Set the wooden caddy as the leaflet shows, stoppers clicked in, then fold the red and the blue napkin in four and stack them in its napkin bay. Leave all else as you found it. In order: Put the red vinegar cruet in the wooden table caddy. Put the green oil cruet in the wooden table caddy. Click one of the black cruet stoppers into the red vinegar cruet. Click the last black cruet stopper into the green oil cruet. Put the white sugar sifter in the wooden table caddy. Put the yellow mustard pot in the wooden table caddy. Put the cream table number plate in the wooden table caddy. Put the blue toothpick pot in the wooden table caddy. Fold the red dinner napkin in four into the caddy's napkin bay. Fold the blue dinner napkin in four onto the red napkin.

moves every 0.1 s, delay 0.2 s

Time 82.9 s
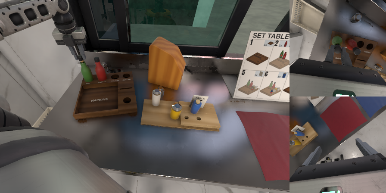C547 R593555264524590537584500446110e615511181 L422577382498600510599500515022e396526310 E532547

L500515500
L500516500
L500521499
L500523499
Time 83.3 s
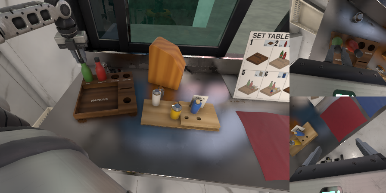C547 R593555264523590537584500446110e615511182 L422581383498599511599500515022e396526311 E532547

L499520499
L499509499
L500499499
L500493499
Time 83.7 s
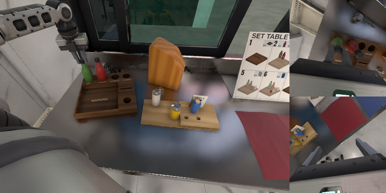C547 R593555264523590537584500446110e615511182 L422582383498599512599500515022e395527310 E532547

L501489500
L501490500
hold
L500499500
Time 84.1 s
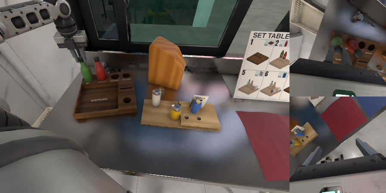C547 R593555264524590537584500446110e615511181 L422579382498599510599500515022e396526310 E532547

hold
L500500499
L500502500
L500505500
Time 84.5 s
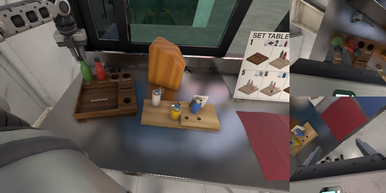C547 R593555264524590537584500446110e615511181 L422578382498599510599500515022e396526310 E532547

L500506500
L500505500
L500503500
L500502500500500500518
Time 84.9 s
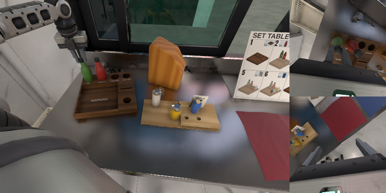C547 R593555264524590537584500446110e615511181 L422581382498600510599500515022e396527310 E532547

hold
hold
hold
L501497499
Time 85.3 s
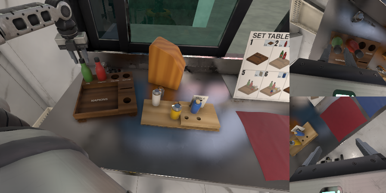C547 R593555264523590537584500446110e615511181 L422581382498600510599500515040e396527310 E532547

L508483497
L518470493
L532480487500500500503
L543499482500500500504
L548510480
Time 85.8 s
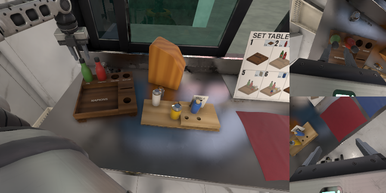C547 R593555264524590537584500446110e615511181 L428573380498599510599500515042e396526310 E532547

L549511480e510497509
L548511480e512495510
L548510480500500499503
L548510480
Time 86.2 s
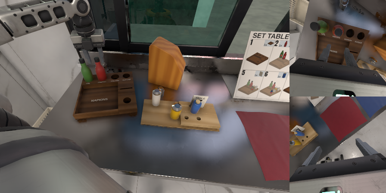C547 R593555264524590537584500446110e615511181 L446576372498599510599501515044e399526313 E532547

L548510480
L548511480499501500500
L549510480499501500504
L549510480500500500500e530498518
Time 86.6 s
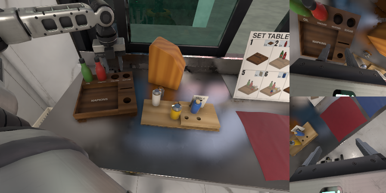C547 R593555264524590537584500446110e615511181 L469581362498599510599500515047e409524321 E532547

L548510481e533496517
L547510480
L548510480500500499503
L547511481
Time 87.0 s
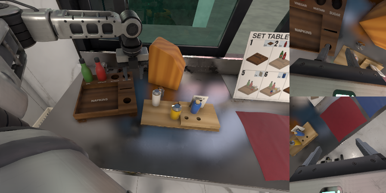C547 R593555264524590537584500446110e615511181 L490586354498599510599500515051e424524329 E532547

L543511483
L527506489
L509502496
hold
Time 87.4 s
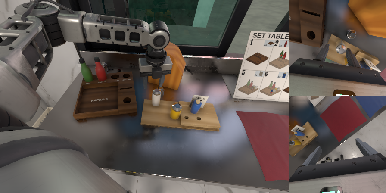C547 R593555264524590537584500446110e615511181 L509590346498599510599500515054e439526333 E532547

hold
L499517500e502505501
L499533500e505509501
L499530501e503511500
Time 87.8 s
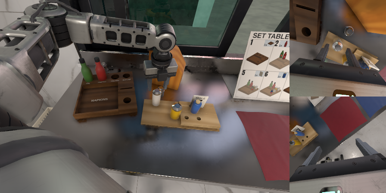C547 R593555264524590537584500446110e615510181 L510591346499599510599499515054e440527333 E532547

L499517501500500500500
L499507500
hold
hold
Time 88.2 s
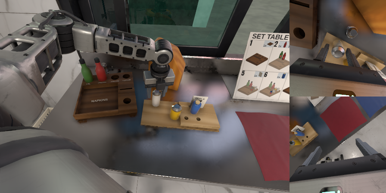C547 R593556264523590537584500446110e615511181 L509603346499600510599500515054e440531333 E532547

L500499500500500500478
hold
hold
hold
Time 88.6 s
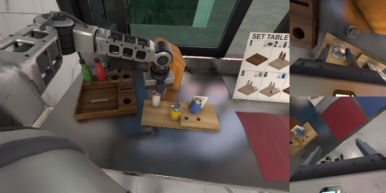C547 R593556264523590537584500446110e615511181 L509603346499600510599500515037e440531333 E532547

L499497501500500500493
L494480504500500500504
L486464509
L472469517
L460485524
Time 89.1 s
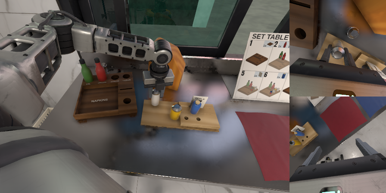C547 R593556264523590537584500446110e615511181 L508597347499599510599500515037e437528333 E532547

L456496529
L458500533
Re499500500 L462501537e481498492
L466500540
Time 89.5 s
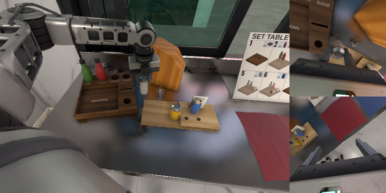C547 R593556264523590537584500446110e615511181 L491591358499600510599500515037e423527329 E532547

L471500544
L475501547
L479503547
L483504542
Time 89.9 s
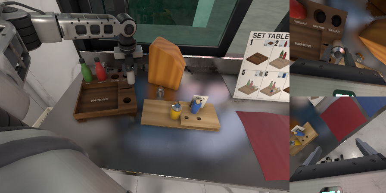C547 R593555264524590537584500446110e615510181 L477591376499600509599500515037e421527328 E532547

L491503526
L498501509
hold
hold
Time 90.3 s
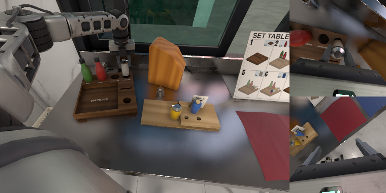C547 R593555264524590537584500446110e615510181 L471592390499600509599500515037e426528330 E532547

hold
hold
L501503499
L501507499500500501500
L501511500
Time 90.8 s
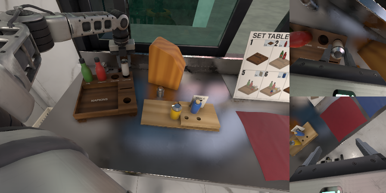C547 R593555264524590537584500446110e615510181 L471592390498600510599500515037e426528330 E532547

L501513500
L500516500e503502501
Re501503500 L500517500
L500512500
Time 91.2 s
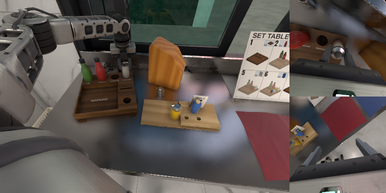C547 R593555264524590537584500446110e615510181 L471597390498599510599501515037e427530330 E532547

hold
L500500500
hold
hold
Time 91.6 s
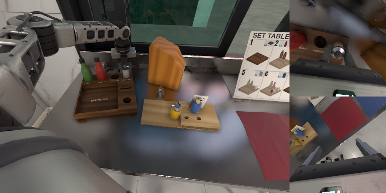C547 R593555264524590537584500446110e615511181 L471601390498599510599501515037e428531330 E532547

L500501500500500500514
hold
hold
hold
L501487499
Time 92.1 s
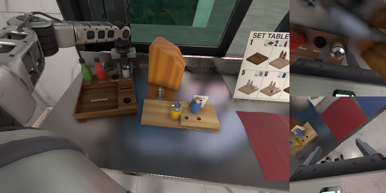C547 R593555264524590537584500446110e615511181 L471602390498599510599501515051e428531330 E532547

L503465497
L511460488501498500500
L524475474502495501500e496487498
L533491465502492501503e503490501
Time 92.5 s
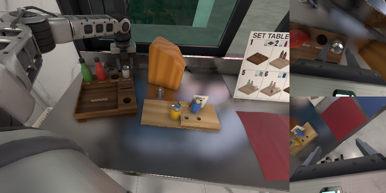C547 R593555264524590537584500446110e615511181 L473591388498599511599501516051e426527330 E532547

L537500461502491501500
L538504460502492501500
L538504460502492501500
L538504459502491501500
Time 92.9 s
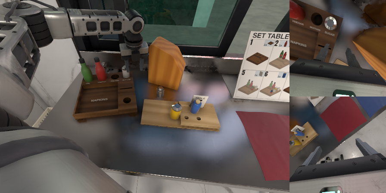C547 R593555264524590537584500446110e615511181 L489589372494599514596502527054e428525331 E532547

L538504459503491501500
L538505460503491500500e532498506
L537505460502491500503
L537504460502492501500
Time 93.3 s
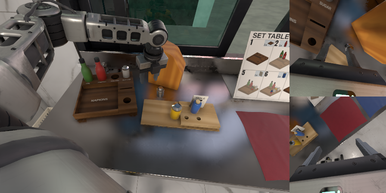C547 R593555264524590537584500446110e615511181 L503590356491598517592502538054e436525333 E532547

L538504460502492501500
L538504460502491500500e544503499
L536505461502491500500e545503495
L527505470502494501500e535503495
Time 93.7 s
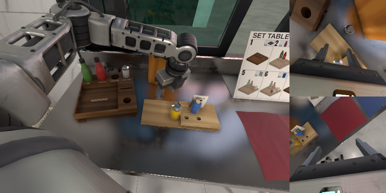C547 R593556264524590537584500446110e615511181 L521593336488597519586501551057e458526334 E532547

L513502486e517502497
L503499497500499499500e503499499
hold
L500500501
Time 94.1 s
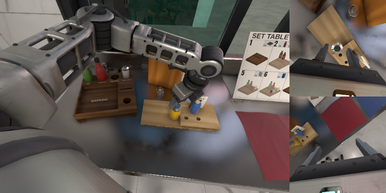C547 R593555264523590537584500446110e615511181 L529594328486597520583500556057e467527332 E532547

L501509500
L500526499
L500531499
L500522499
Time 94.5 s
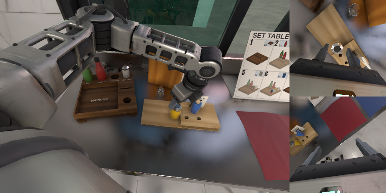C547 R593555264524590537584500446110e615511181 L529599328486597520583500556057e468529332 E532547

L500510500
L500503500
hold
L500500500500500500479
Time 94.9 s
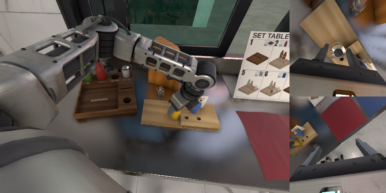C547 R593555264524590537584500446110e615511181 L529605328486597520583500556057e468532332 E532547

hold
hold
hold
L498498501
L490485505500499500493
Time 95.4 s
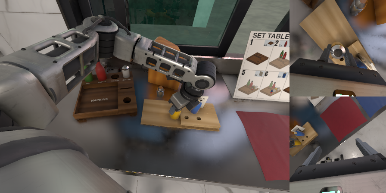C547 R593555264523590537584500446110e615511181 L529605328486597520583500556041e468532332 E532547

L480472510500497500504e478482505
L468475517500495500500e466483506
L459486522500494500500e457491504
L455493524500493501500e456495501
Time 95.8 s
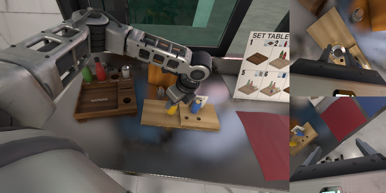C547 R593555264523590537584500446110e615511181 L520597333486597520581500559041e459528334 E532547

L456492526500493501500e457495499
L457492526500493500500e458495495
L457492527500493500500e460493493
L458493528500493501500
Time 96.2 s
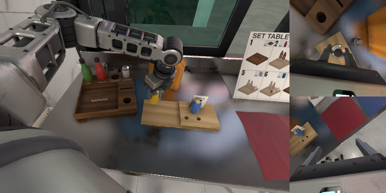C547 R593555264523590537584500446110e615511181 L501593344484597518574500567041e440525333 E532547

L460491530500493500500
L460493531500493500500
L461492533500493500500
L464492535501493501500
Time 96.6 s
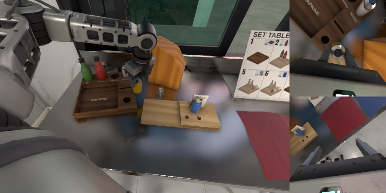C547 R593554264523590537584500446110e615510181 L483589356482597516566500575041e425523329 E532547

L466492536501493501500e487496494
L467492537500493500500e492495496
L468493538500493500500
L469498538500493500500
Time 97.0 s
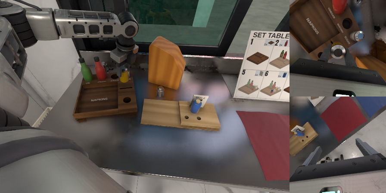C547 R593555264524590537584500446110e615511181 L468586372480597514558501581041e418523327 E532547

L472504536501493500500
L480518525
L489528514
L496522506
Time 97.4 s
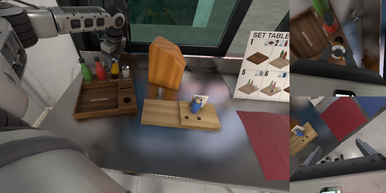C547 R593554264524590537584500446110e615511181 L456589386479597512550500586041e419525327 E532547

hold
hold
hold
L500503499
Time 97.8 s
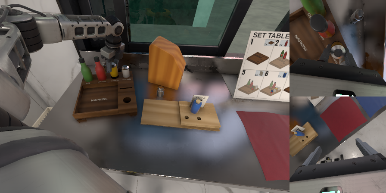C547 R593554264524590537584500446110e615511181 L455594388479597512551500586041e420527328 E532547

L501507499
L500510499500500501500
L500512500
L500516500
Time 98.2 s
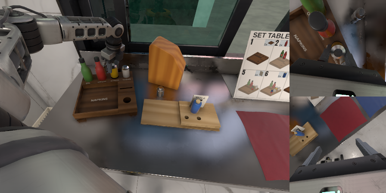C547 R593554264524590537584500446110e615511181 L455597388478597512551500586041e421528328 E532547

L501518500e506503503
L501512500
L500505500
hold
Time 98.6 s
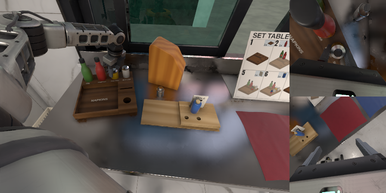C547 R593555264524590537584500446110e615511181 L456604388478597512551500586041e423530328 E532547

hold
hold
L500501500500499500514
hold
L500500500
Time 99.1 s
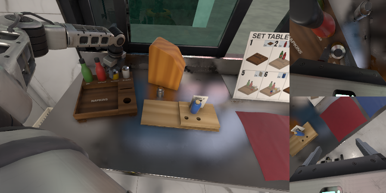C547 R593555264523590537584500446110e615511181 L455605388479597512551500586042e422530329 E532547

hold
L500487500
L501466500
L506456496499502500500
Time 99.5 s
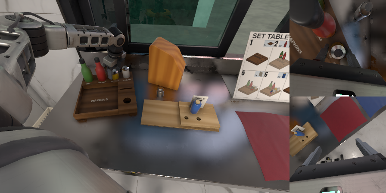C547 R593555264523590537584500446110e615511181 L455603388478597512550500587055e422530328 E532547

L516462488499505500500
L526476480499509500500
L535490474498514499500
L541499471498516499500e508495503
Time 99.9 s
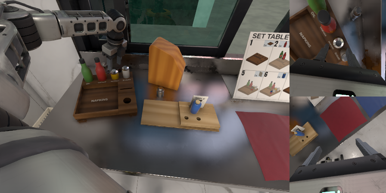C547 R593555264524590537584500446110e615511181 L462587383480597513556501583055e420525328 E532547

L543502469498516499500
L545502469497516499500
L545502470497516499500
L546502471498517499500
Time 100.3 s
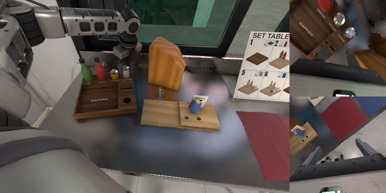C547 R593555264524590537584500446110e615511181 L480587370484598514575502566055e425524330 E532547

L546502471498517499500e526497507
L547502472497516499503e530498507
L548502474497516499500e533498506
L549502476498516498505
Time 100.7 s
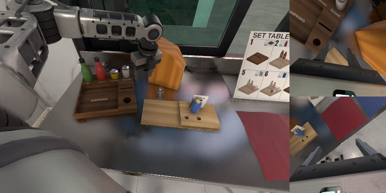C547 R593555264524590537584500446110e615511181 L500587357489598514589503546058e437523333 E532547

L550502478498516498500
L551502480498516499504
L551502481498516499500
L551502483498516498505e543501495
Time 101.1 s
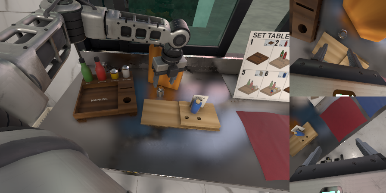C547 R593555264524590537584500446110e615511181 L522588347494599513597503523067e454524334 E532547

Re500499500 L552501484498516498500
L551501484498516499504
L550503484498516499500
L537505488499512499500
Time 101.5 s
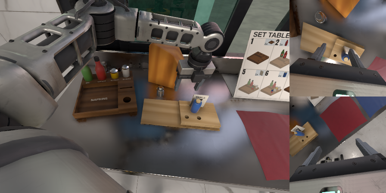C547 R593555264524590537584500446110e615511181 L544589340499599511600502499076e474524331 E532547

L518501495
L503500500500501499500
L499500501
hold
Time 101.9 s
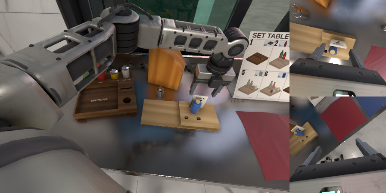C547 R593555264524590537584500446110e615511181 L554590337501600510599501488076e482526327 E532547

L500500500
L500502500
L501514502
L501525503500499500500
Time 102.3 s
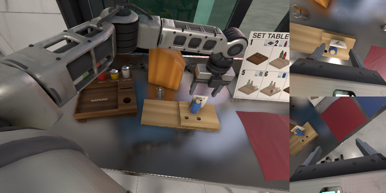C547 R593555264524590537584500446110e615511181 L554590337501600510599500488076e482527327 E532547

L501522502
L501512501
hold
hold
